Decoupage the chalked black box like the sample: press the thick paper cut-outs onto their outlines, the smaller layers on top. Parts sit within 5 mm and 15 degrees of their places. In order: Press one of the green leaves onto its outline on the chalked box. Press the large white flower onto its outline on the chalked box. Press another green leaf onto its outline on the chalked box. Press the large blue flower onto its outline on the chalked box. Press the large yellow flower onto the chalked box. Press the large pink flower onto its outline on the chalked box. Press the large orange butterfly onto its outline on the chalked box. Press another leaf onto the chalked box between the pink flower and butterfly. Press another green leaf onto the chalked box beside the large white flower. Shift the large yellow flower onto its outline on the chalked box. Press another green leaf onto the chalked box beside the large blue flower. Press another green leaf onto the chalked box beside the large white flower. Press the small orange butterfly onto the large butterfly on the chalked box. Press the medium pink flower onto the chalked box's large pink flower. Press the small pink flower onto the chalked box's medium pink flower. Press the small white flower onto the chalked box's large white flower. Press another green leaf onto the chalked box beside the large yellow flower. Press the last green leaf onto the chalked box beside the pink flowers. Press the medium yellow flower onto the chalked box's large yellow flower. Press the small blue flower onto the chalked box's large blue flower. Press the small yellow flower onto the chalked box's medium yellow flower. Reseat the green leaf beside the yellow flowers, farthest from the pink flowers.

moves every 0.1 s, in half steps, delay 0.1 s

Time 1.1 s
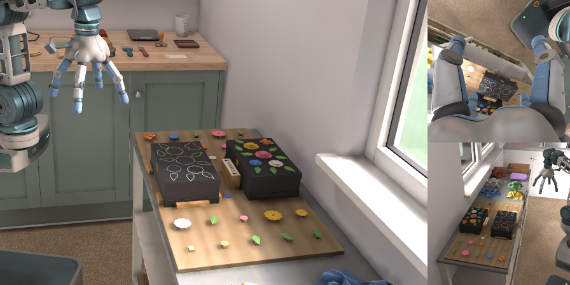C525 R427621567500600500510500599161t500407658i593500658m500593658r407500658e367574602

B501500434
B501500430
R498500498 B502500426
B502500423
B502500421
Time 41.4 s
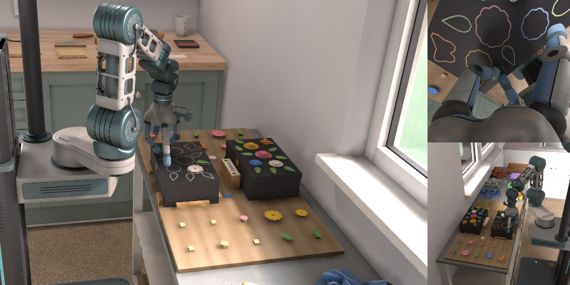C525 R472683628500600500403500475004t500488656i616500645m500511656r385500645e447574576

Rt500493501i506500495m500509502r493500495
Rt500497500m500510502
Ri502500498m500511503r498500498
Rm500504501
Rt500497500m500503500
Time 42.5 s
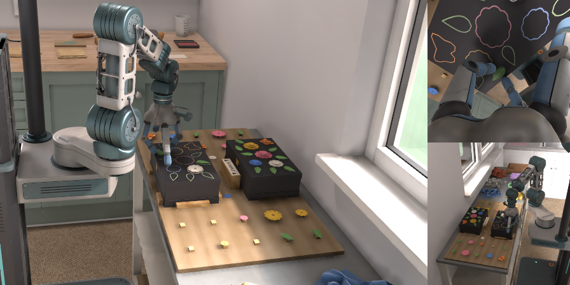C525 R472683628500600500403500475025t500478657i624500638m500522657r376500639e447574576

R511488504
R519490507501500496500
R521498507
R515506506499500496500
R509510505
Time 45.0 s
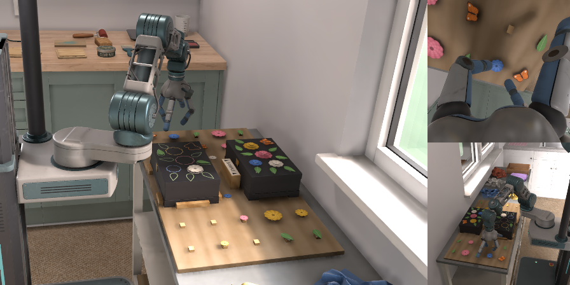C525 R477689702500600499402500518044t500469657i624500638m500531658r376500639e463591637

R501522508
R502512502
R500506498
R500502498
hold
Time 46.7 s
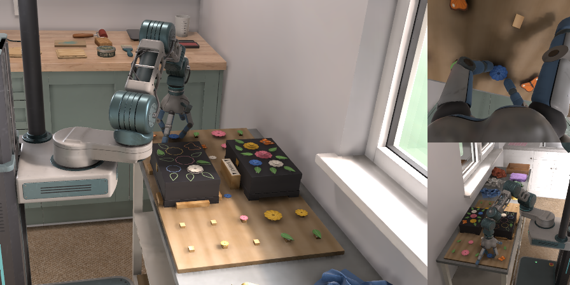C525 R477702703500600500402500521037t500472658i624500638m500528658r376500638e465598644

Rt500505500m500495500
Rt500505500m500495500
Rt500505500m500500499
Rt500501499m500498499
Rt500504498i499500501m500493497r501500501
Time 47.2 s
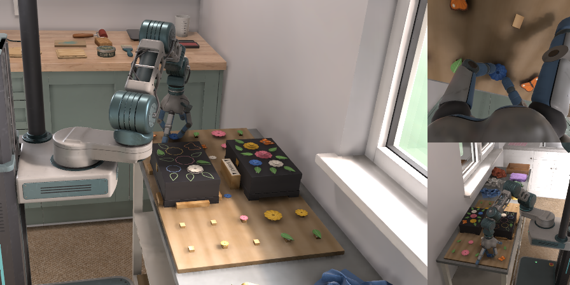C525 R477702703500600500402500521026t500478658i624500638m500523658r376500638e465598644

Rt500505497i495500504m500489496r504500504
Rt500506497i493500506m500490496r507500506
Ri493500506m500492497r507500506
Rt500505498i493500505r507500506
Ri493500505r507500505
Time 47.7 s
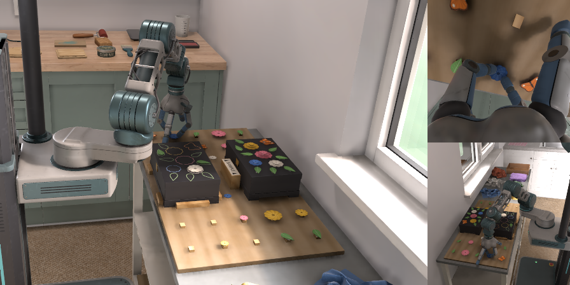C525 R477702703500600500402500521020t500480656i618500643m500520656r382500643e465598644

Ri493500505r506500505
R500490500i493500505r505500504
R500472498i493500505r506500504
R502450486i493500504r502500502
R503432467500502500500
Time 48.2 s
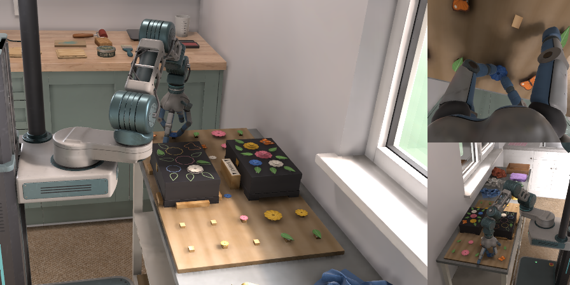C525 R477699703500600500402500521020t500480657i608500651m500520656r390500650e465596643

R504428439500504500500i497500502m500492496r501500500
R505432410500504500500i496500502r499500500
R508442389500504500500
R508454377498506500500i498500501r503500502
R507466375498506500500i498500501r501500500
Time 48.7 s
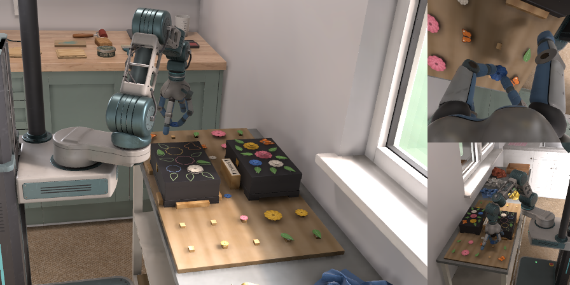C525 R479682685500600501403500524020t500480657i601500654m500519656r391500650e462584622

R509474373498506500500
R509482371498508500500r501500500
R509490371498508502500r505500503
R509496371498506502500i499500500r507500504
R508500369498506500500
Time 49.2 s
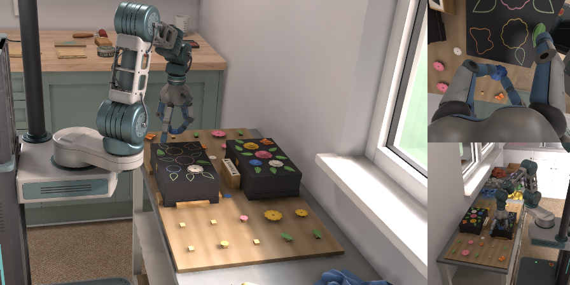C525 R481676651500600501405500530020t500480657i600500655m500519656r394500652e455576592

R506504369498506500500
R507506371498504500500i498500501r502500501
R508506381498504500500
R507506399498504500500
R505506422
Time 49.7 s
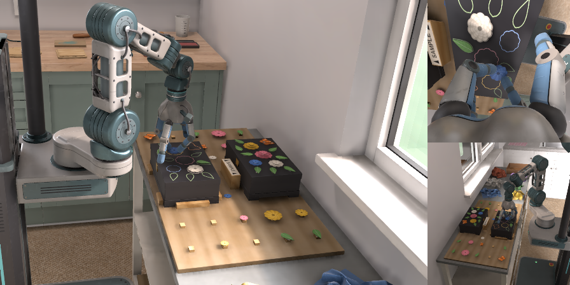C525 R483677617500600501406500534020t500480657i598500656m500519656r400500655e442574569

R503506447
R503506467
R503506483
R501504494
hold
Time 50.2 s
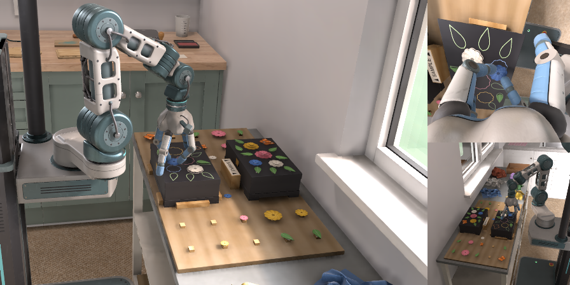C525 R483678603500600501406500535020t500480657i597500656m500519656r400500655e437574564

R500500500
hold
hold
R500510500
R498520500
R498524500498500500500
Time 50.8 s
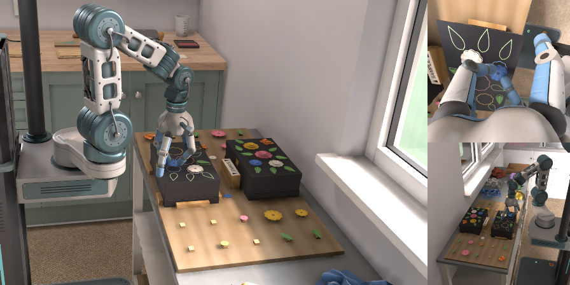C525 R483680603500600500406500535020t500480657i597500656m500519656r400500655e437574564

R500518500
R500510500
hold
hold
R500502500
R500504500
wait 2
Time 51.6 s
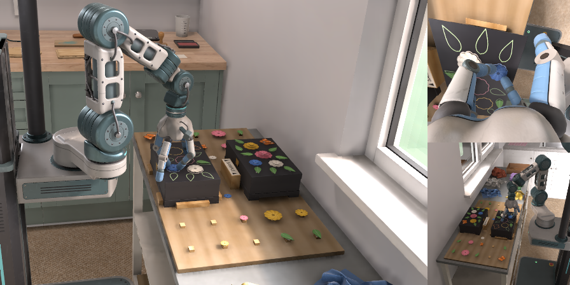C525 R483683603500600500406500535020t500480657i597500656m500519656r400500655e439574566

hold
Rt500503499i501500499m500495498r501500500
Rt500502499i504500498m500497499r499500499
Rt500501499i507500496m500498499r496500497
Rt500501500i508500496m500499500r493500496
Rt500499500i511500494m500500501r490500494
Rt500496501i514500491m500504501r484500490
Rt500494501i514500490m500506501r483500488
Rt500494501i514500489m500507501r486500489
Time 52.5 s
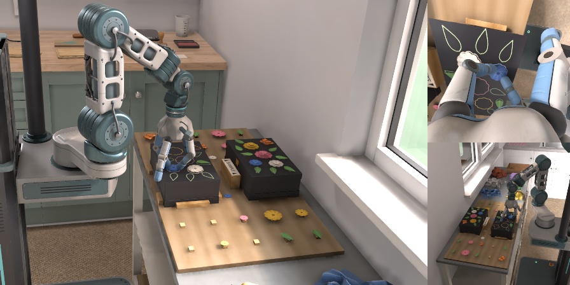C525 R483683603500600500406500535020t500480656i609500649m500519656r390500649e439574566

Rt500493502m500508502
Rt500491502i506500495m500509502
Rt500493501m500508501
Rt500494501m500507501
hold
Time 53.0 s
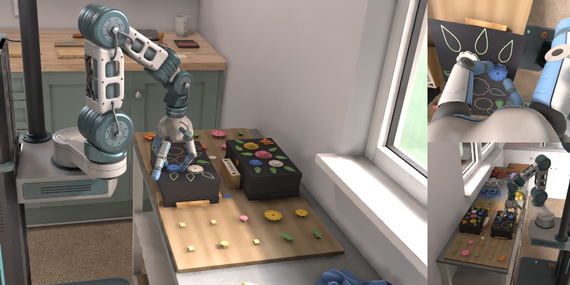C525 R483683603500600500406500535039t500471658i623500639m500529658r376500638e440574566

Rt500494500m500506500
hold
R500500500
R498492500t500499500m500501500
R494486501t500502500i499500501m500497500r501500502
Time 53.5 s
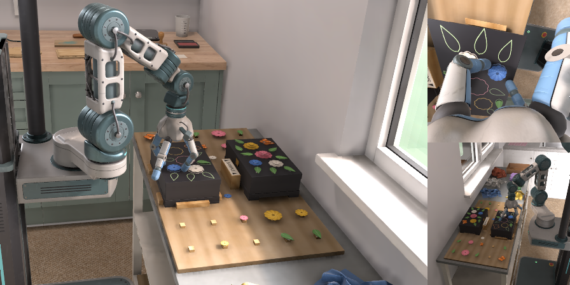C525 R483683603500600500406500535052t500465658i623500638m500535658r376500638e440574566

R483486507502500502500t500503500i498500502r502500502
R472490513503500504500t500503500i501500500m500497500r499500500
R470498513501500504500i500500501r501500500e488500500
R476504512501500504500i501500499r499500499e491500506
R483510505t500501500i501500499m500499500
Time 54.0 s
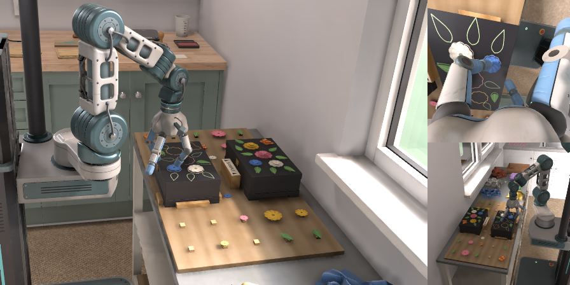C525 R478681605498600500407498535045t500468657i623500639m500532657r377500639e436574564

R497512505
R500510500
hold
hold
R500486500
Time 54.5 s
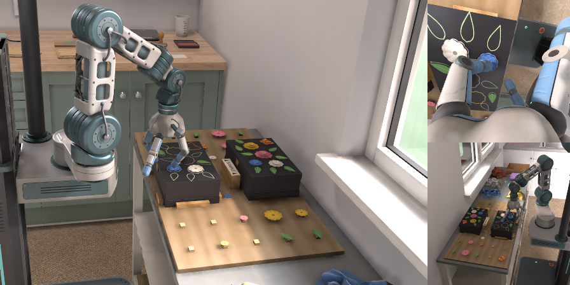C525 R476682606498600501407498536043t500469657i624500638m500531657r376500638e436575565

R498462498t500493501m500506500
R497434494500502502500t500494500
R497416484500504502500
R504410461500506500500
R516418437500508500500
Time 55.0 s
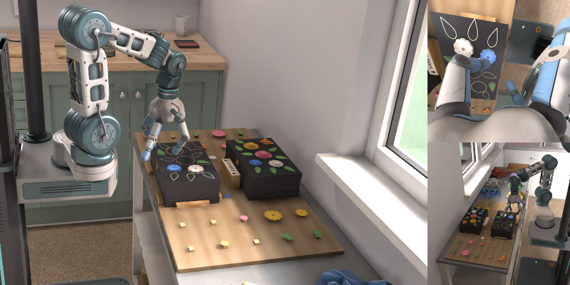C525 R476667603497600501407497537055t500463657i624500638m500537657r376500638e430575559

R546444425498508500500
R579470428498510500500
R601486436498510498500
R608492443498510498500
R611494451498510498500
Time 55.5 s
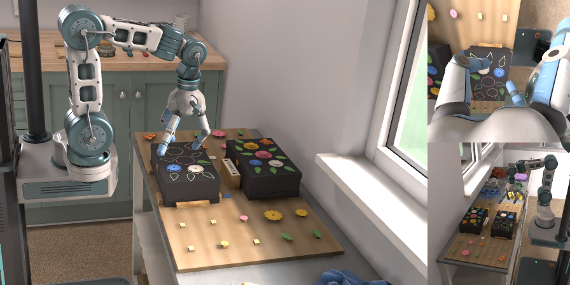C525 R493656585498600501411497545055t500463657i624500638m500537657r376500638e427574559

R617496458497510496500
R620496464497510496500
R618496468497510496500e599524512
R622496475497510496500
R621496482499508496500
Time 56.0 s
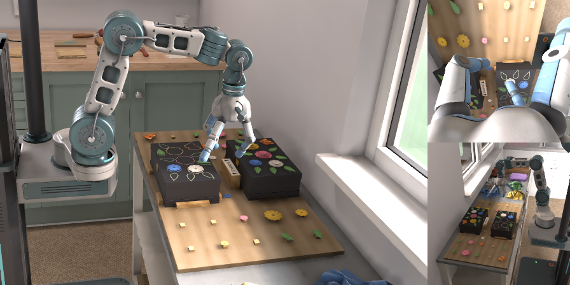C525 R524654575499600500415499553055t500463657i624500638m500537657r376500638e451577564

R622504492500506498500
R617522498
R598554504
R576586507
R550608506
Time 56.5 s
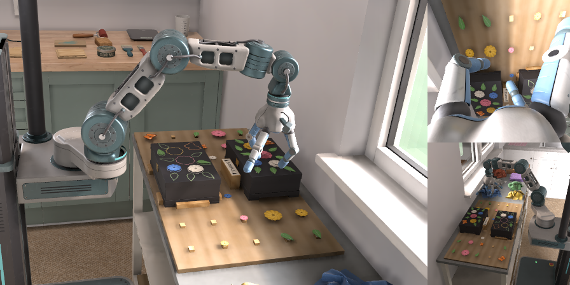C525 R552661574498600501417498556055t500463657i624500638m500537657r376500638e480588568

R531616505
R517608503
R509592503e518532499
R502568502e512526498
R500546500e506516499
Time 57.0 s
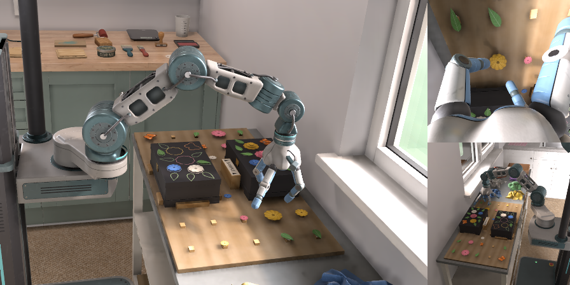C525 R559688575499600500417499556055t500463657i624500638m500537657r376500638e491598570

R500526500
R500514500
hold
R500502500
hold
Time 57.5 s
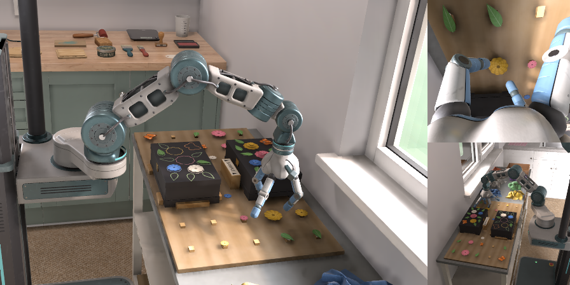C525 R559693575500600500417500556055t500463657i624500638m500537657r376500638e492601570

hold
R500524502
R501546504500498498500
R500548502
R500530500
R500514500
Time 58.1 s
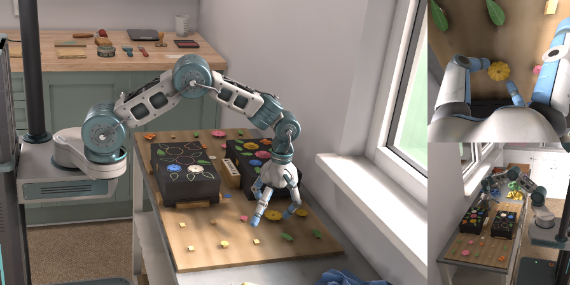C525 R559701575500600500416500555055t500463657i624500638m500537657r376500638e494603570

hold
hold
R500500500t500505500m500495500
hold
Rt500505500m500495500
Rt500505500m500495500
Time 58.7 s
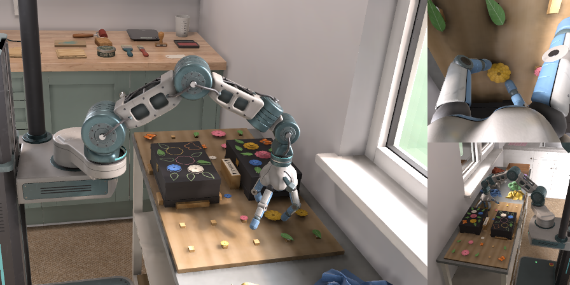C525 R559702575501600500416500555047t500467657i624500638m500533657r376500638e495604570

Rt500505500m500495500
Rt500501500m500499500
Rt500502499i499500501m500495498r502500502
Rt500504498i496500504m500493497r507500506
Rt500504498i494500505m500493497
Rt500505499i493500506m500493498r507500506
Rt500504499i493500505m500494498r507500505
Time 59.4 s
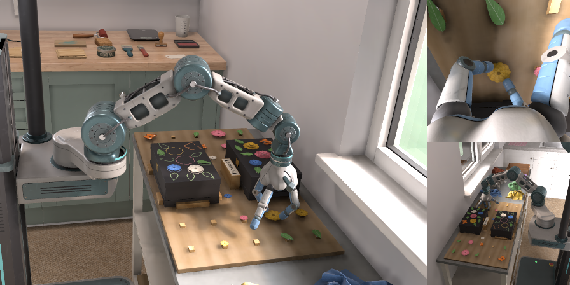C525 R559702575501600500416500555034t500473656i621500641m500526656r381500642e495604570

Ri493500505m500494498r507500505
Ri493500505r507500505
R500498500i493500505r507500505
R500482500i493500505r507500505
R500460500i493500504
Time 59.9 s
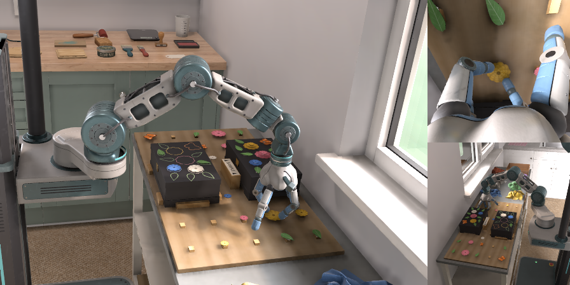C525 R559702575501600500416500555031t500474656i611500648m500525655r390500650e494604570

R500432500500498500500i493500504r502500501
R498410502498496500500r499500499
R491394508498496500500i495500503
R477396518500494502500i496500502r501500501
R446434542500494502500r504500502e446462505
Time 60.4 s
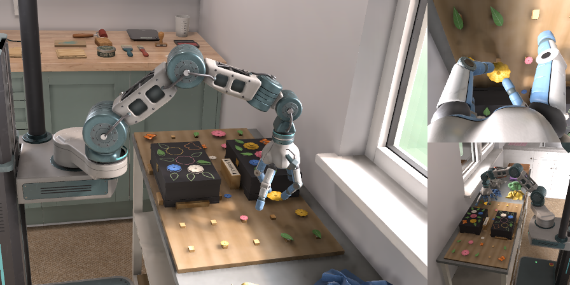C525 R558683576501600499415501553031t500474656i602500654m500524655r394500652e489596571

R418480565500492500500r503500502
R401502576500492500500i498500501r499500499
R399504576500492502500r501500500
R401504576500492502500
R401504576500492502500
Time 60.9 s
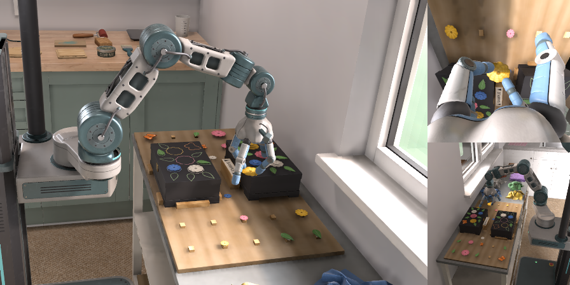C525 R538675592501600499412501547031t500474656i598500656m500524655r396500653e471585574

R401504576500492502500i499500500r504500502
R401502576500492502500r504500502
R401502576502492502500r504500502
R401504576502492502500r503500501
R402504577500494502500
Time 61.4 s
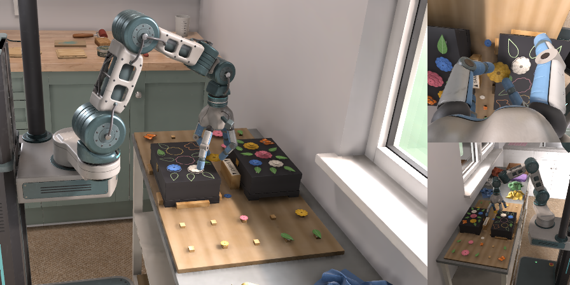C525 R511676612501600499409502541029t500475656i597500656m500523655r401500655e456579577

R403504575500494502500
R416506567500494502500
R430506554t500503499m500497499e486504513
R448506541m500498500
R467504524m500498500
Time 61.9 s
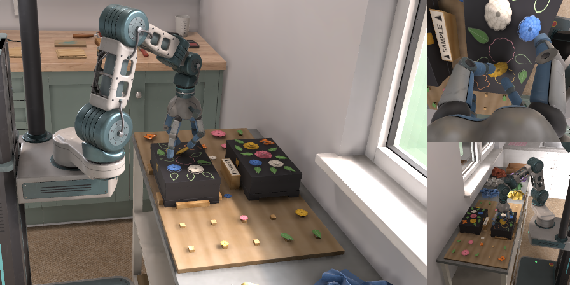C525 R487677630501600499407501536023t500477655i597500656m500519653r403500656e449577580

Rt500501500
R498502502t500501500m500498500
Rt500501500
R500500500t500502500
Rm500499500
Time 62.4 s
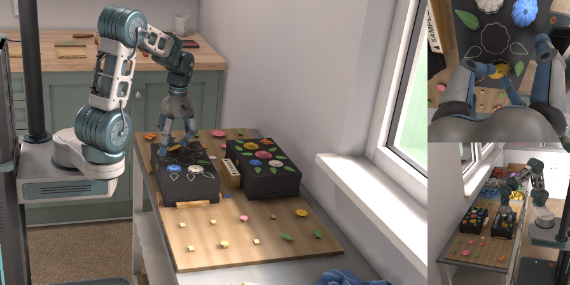C525 R483678633501600499407501536018t500480654i597500656m500517653r403500656e449577581

Rm500499500
Rt500501500m500498500
Rt500501500
R496500501t500502500
R494500503500498500500m500499500
R494500503t500502500m500498500
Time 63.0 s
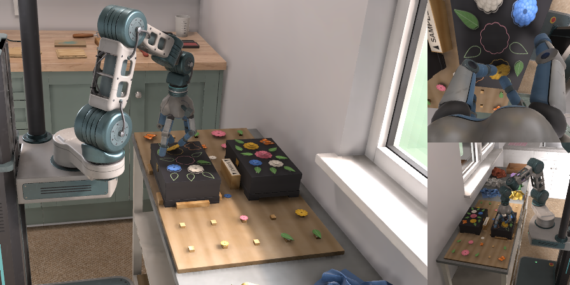C525 R483678633500600500407501536013t500483655i597500656m500514653r403500656e448577581

R496500503
R496500501
Rt500502500m500498500
hold
R500500500500500502500
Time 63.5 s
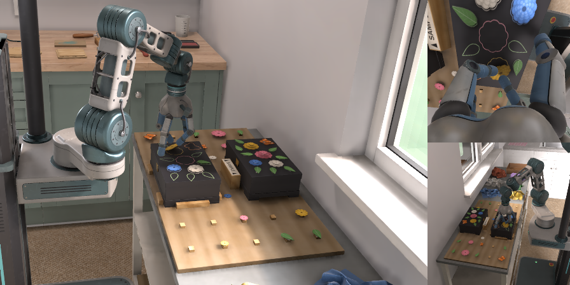C525 R482678634501600500406501535008t500485655i597500656m500512653r403500656e448577581

Rt500502500m500498500
hold
hold
Rt500502499m500498499
hold
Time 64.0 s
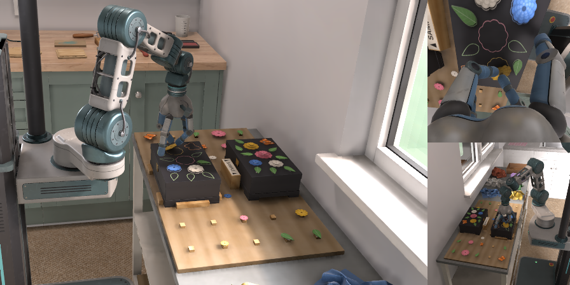C525 R482678634500600500406500535004t500487655i597500656m500510653r403500656e448577581

R500506502t500501500
R501520506m500499500
R499528508502502500500
R499524504t500501500m500499500
R500516500m500499500
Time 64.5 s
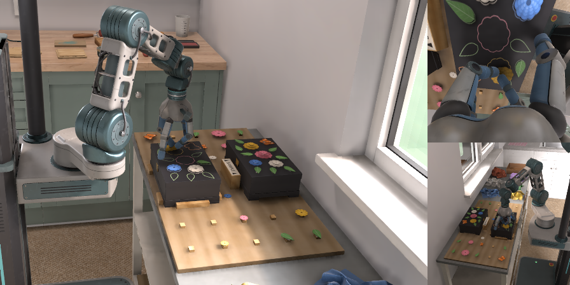C525 R482682635500600500407500536001t500488654i597500656m500508653r403500656e450578583

hold
Rt500501500m500499500
hold
hold
R500502500
R500504500
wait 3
Rt500499500i501500500m500502501
Rt500498501i504500498m500504502r497500499
Rt500497502i507500497m500505503r493500497
Rt500496502i508500496m500506503r492500496
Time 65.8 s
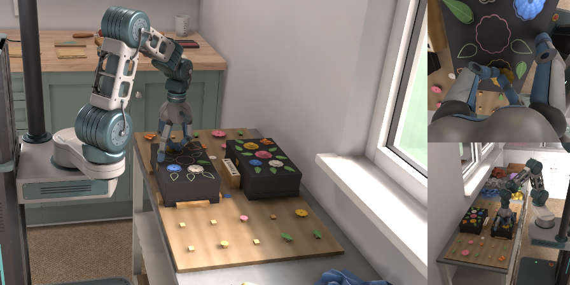C525 R482684635500600501407500536000t500489654i599500655m500507652r401500655e450578584

Rt500493502i510500494m500510504r490500494
Rt500487503i514500491m500516505r486500491
Rt500484503i514500490m500520505r484500489
Rt500488501i514500490m500521505r485500488
Rt500491500i510500492m500522505
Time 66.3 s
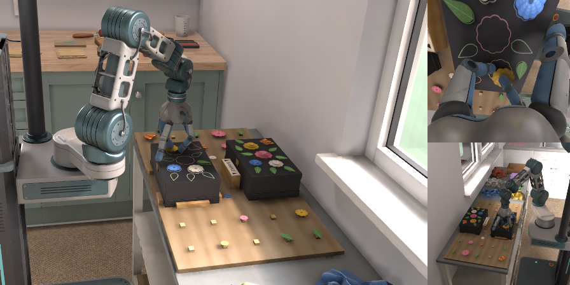C525 R482683635500600501407500536020t500476657i616500645m500515653r383500644e450578584

Rt500494500m500521505
Rt500497500m500520505
Rt500498500m500523505
Rm500522505
Rt500497500m500524505
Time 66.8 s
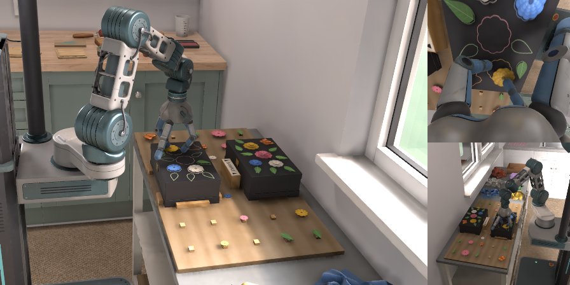C525 R482683635500600501407499536041t500468657i624500639m500528654r376500638e450578584

Rm500523505
R496508501t500495500m500524504
Rm500523504
R496508501t500498500m500521504
R498500500m500518504
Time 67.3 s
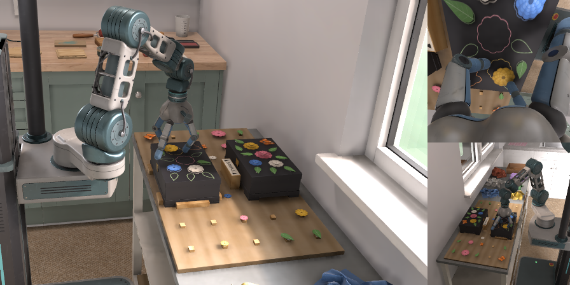C525 R482683635499600501407499536058t500463657i624500639m500540656r376500638e450578583

R504490497497500496500m500515504
R522482488497500494500m500491499
R539488479m500483498
R541498479499500496500m500483497
R532506484499500496500
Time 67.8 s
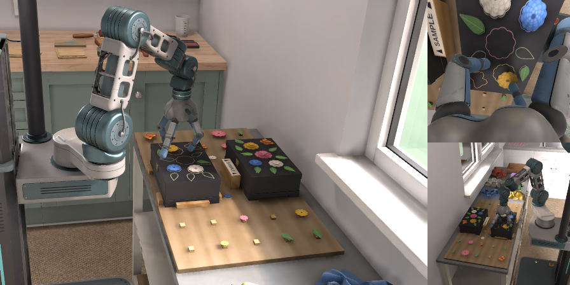C525 R488681632501600500407501536062t500463657i624500639m500544659r376500638e450578582

R517510491
R508512497m500498500
R502508500
hold
hold
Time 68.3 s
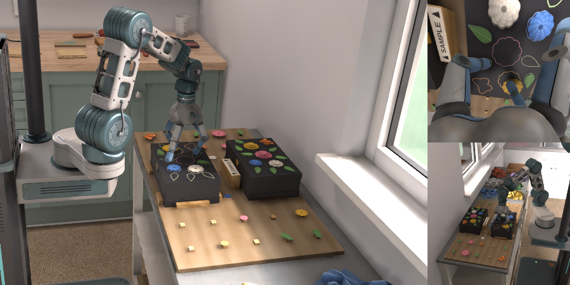C525 R491682631503600500407503536055t500463657i624500639m500537657r376500638e452578583

R503490506
R507474515500504498500t500498500m500502501
R514474544500512498500
R523482577500522500500
R533492598500532500500m500501500
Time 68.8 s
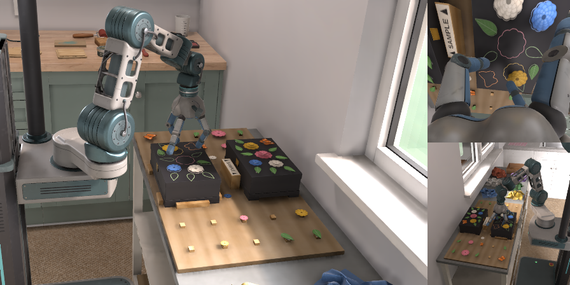C525 R493678637503600500409503542058t500462657i624500638m500539658r376500638e453578584

R536494603500538500500
R534494604502542500500
R536496605502546500500e540538578
R536500603502548502500e542542578
R534502604504550501500e543536584
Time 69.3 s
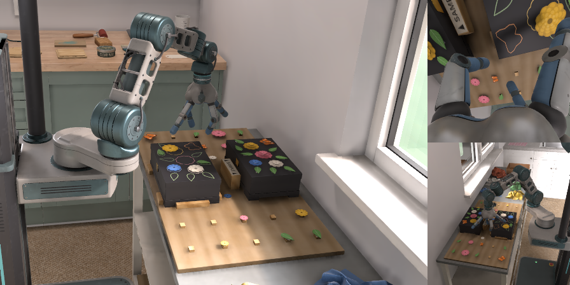C525 R502676665502600499432502573059t500461657i624500638m500539658r376500638e465585605

R534506606504552499500e539534585
R536510605502552500500e537542585
R535514602502550500500
R535520602502548500500
R533528602502544500500
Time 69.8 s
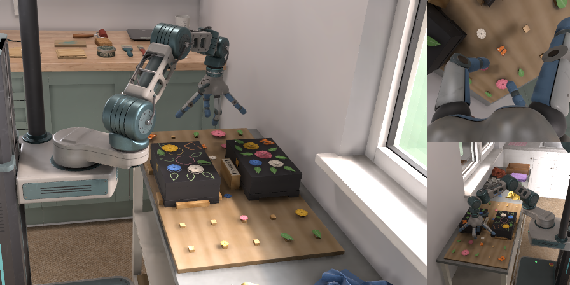C525 R512679693500600499472501596059t500461657i624500638m500539658r376500638e476596629

R533534598502538500500
R529540586502532500500
R524544569502524500500
R516542546502514498500
R510534525504506497500
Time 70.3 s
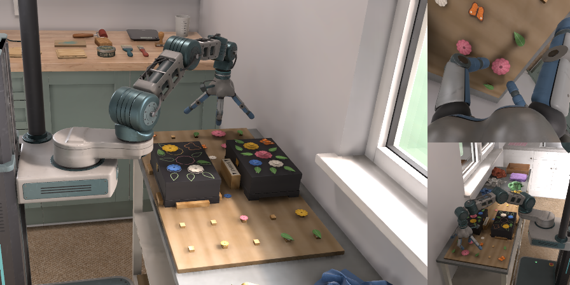C525 R519689715499600499502501600059t500461657i624500638m500539658r376500638e484611653

R506522509
R502512500
R500504500500500500500
R498500500
hold
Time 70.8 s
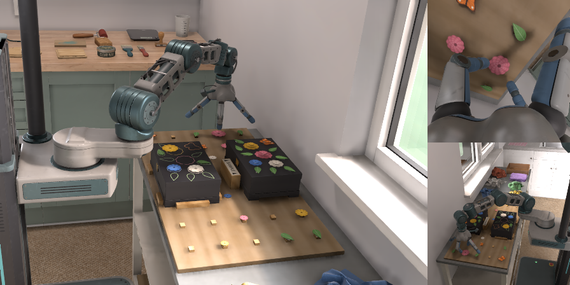C525 R520693717500600500504500600059t500461657i624500638m500539658r376500638e485615656

hold
R500524498
R498548498
R498548500
R500530500
